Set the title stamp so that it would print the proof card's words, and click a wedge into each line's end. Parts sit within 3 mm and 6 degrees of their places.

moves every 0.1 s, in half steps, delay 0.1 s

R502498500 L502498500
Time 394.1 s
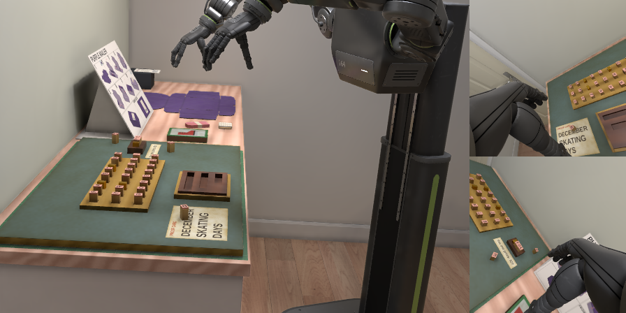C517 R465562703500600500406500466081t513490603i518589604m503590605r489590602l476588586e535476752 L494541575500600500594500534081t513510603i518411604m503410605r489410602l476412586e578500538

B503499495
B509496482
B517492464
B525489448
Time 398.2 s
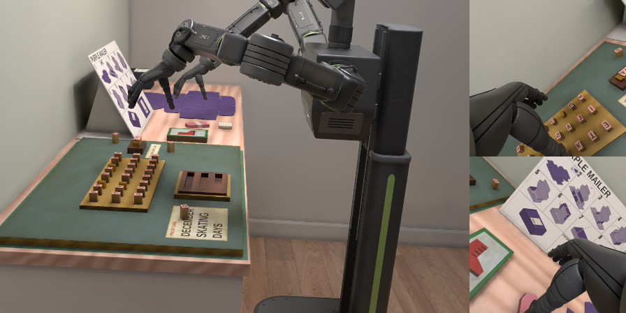C517 R462598753500600500400500499081t513490603i518589604m503590605r489590602l476588586e544511776 L447577623500600500600500501081t513510603i518411604m503410605r489410602l476412586e514535560

hold
Li499500500m500510501r500506501l500501500
Li497500500m500537490r500528499l501515506
Li496500500m501549469r501552479l504541500
Li496500500m502536462r502547457l506552478
Lm501516472r500525460l504536462
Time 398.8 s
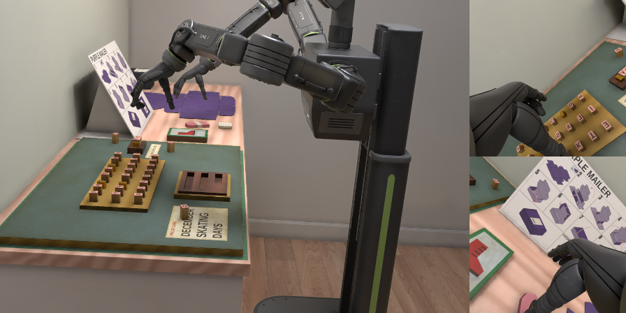C517 R462598753500600500400500499081t513490603i518589604m503590605r489590602l476588586e544511776 L447577623500600500600500501068t513510603i515411604m504448594r491442599l478431592e514535560

Lm501504488r501505475l501513467
Lm500502494l500500485
Lm500500496r500499497l500500495
L500500500500502500500t500495501i500505501r500499498l501500497
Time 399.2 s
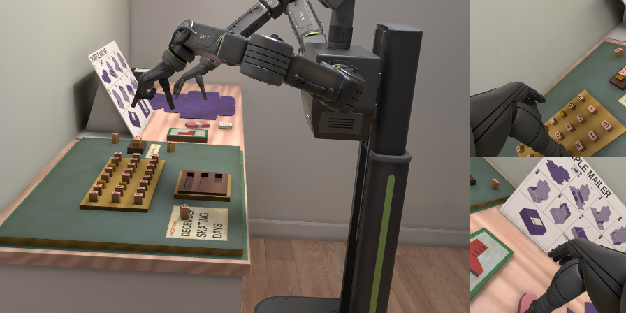C517 R462598753500600500400500499081t513490603i518589604m503590605r489590602l476588586e544511776 L447577623500600500600500501060t513511603i513412604m505464565r491467557l482467553e514535560

L497500505499506496500t500490501i500511501
L490504519496516491500t500487501i500512501e485482524
L478512540488532480500t500487500i500508499e464478551
L462520563480552472500t500488500i500508499e440482580
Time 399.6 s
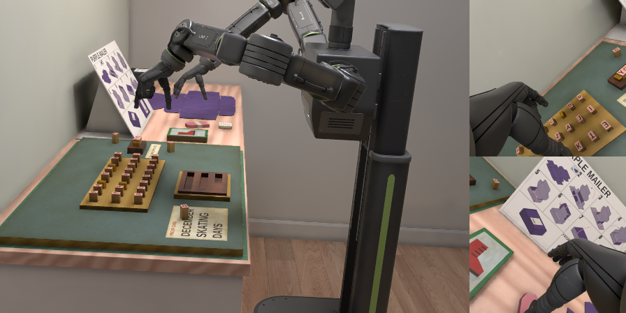C517 R462598753500600500400500499081t513490603i518589604m503590605r489590602l476588586e544511776 L446577623502600499600498498045t513501605i513424606m505463563r491466555l482467550e513535561

R502500500 L451532586470570465500t500488500i500510500e418488616
L443540604464582467500t500488500i500512500e412494642
L440546613462588473500t500497500i500505500e415506657
L441550615462592486500t500490498i501511498m500500499r500500499l500500499e427524655
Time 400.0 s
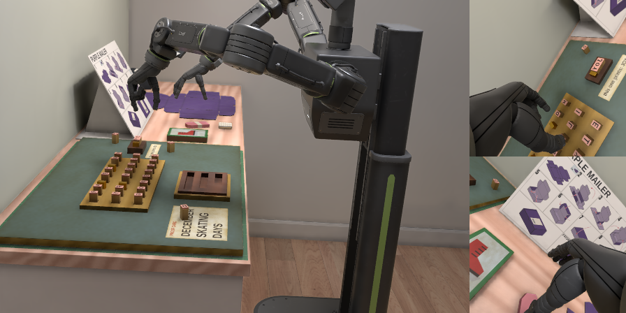C517 R462598753500600500400500499081t513490603i518589604m503590605r489590602l476588586e544512776 L440581634516597483593479468024t513486605i513435606m505463563r492466555l482467550e503532576

L445552614465594497500t500501500i500502500r500500501l500499500e441536646
L448556611471596508500t500497500i500502500r500500501l500499500
L448556609481598518500t501487497i501513497r500500499
L449558607493600526500t500499500i500501500m500500501r500501500l500501500
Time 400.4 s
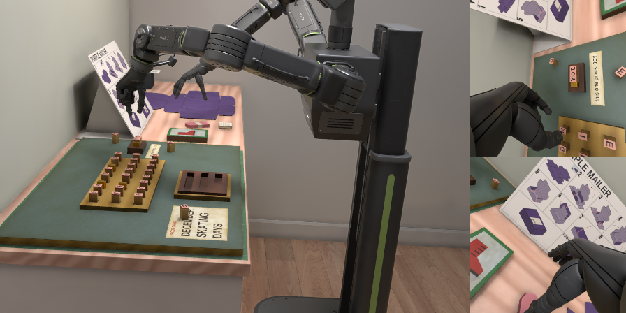C517 R462598753500600500400500499081t513490603i518589604m503590605r489590602l476588586e544512776 L430589651507590458566464434018t513482604i513441605m505463562r492466556l482467550e492536599

L448560603507602533500t501491498i501508498m501500500r500500499
L448562601520602535500t499505502i499493502m500500501r500500501
L447562597532604536500
L447558589541600530500i499494501
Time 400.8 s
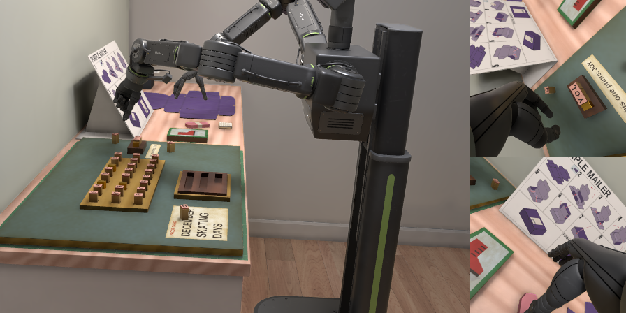C517 R462598753500600500400500499081t513490603i518589604m503590605r489590602l476588586e544512776 L421598668472589463527471408007t513475603i514447604m505463562r492466555l482468550e489547609

L449554578544592525500
L454544561541574518500t500501500
L468534542532552514500
L487526525522532508500
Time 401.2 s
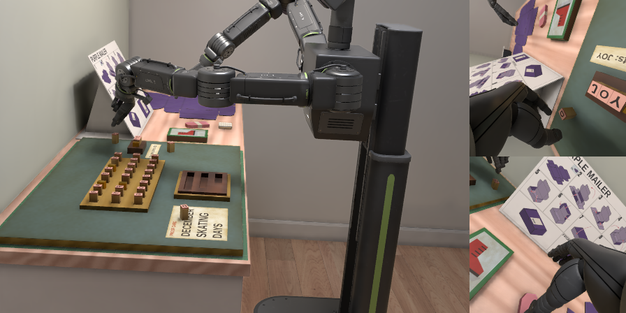C517 R462598753500600500400500499081t513490603i518589604m503590605r489590602l476588586e544512776 L412606683451587502481492402014t512480605i513442605m505463563r492466556l482468550e488563619

hold
hold
Le506496527
hold
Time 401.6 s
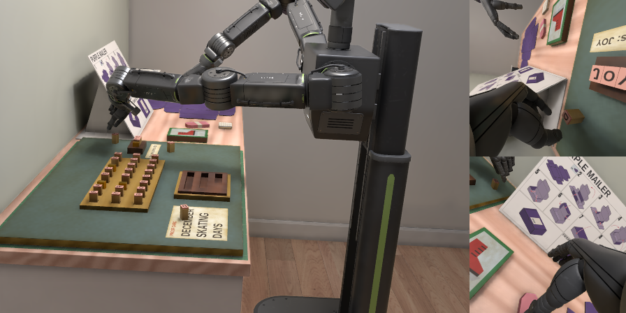C517 R462598753500600500400500499081t513490603i518589604m503590605r489590602l476588586e544511776 L409609687450585517468500405015t512480605i513442605m505463563r492466556l482468550e490565632

hold
hold
hold
hold
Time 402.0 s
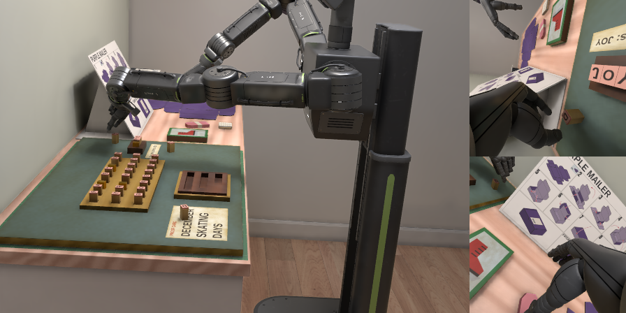C517 R462598753500600500400500499081t513490603i518589604m503590605r489590602l476588586e544511776 L409609687450585517467500405015t512480605i513442605m505463563r492466556l482468550e491565634

hold
L511510494
L516522490500502500500
L518534488
L516536488t500496500i500502500
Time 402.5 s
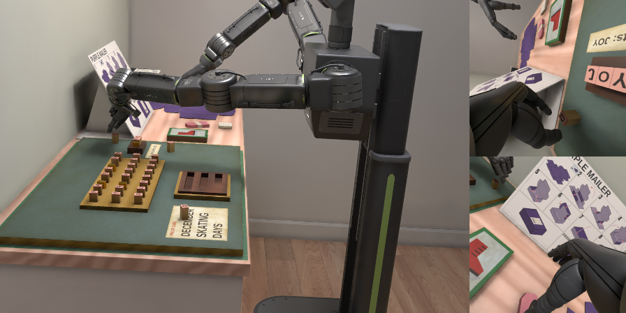C517 R462598753500600500400500499081t513490603i518589604m503590605r489590602l476588586e544511776 L410611686450585517467500406015t512480605i513442605m505463563r492466556l482468550e490567630

L511530494t500494500i500504500
L508520498t500494500i500504500
L506510499t500495500i500504500
Lt500495500i500505500
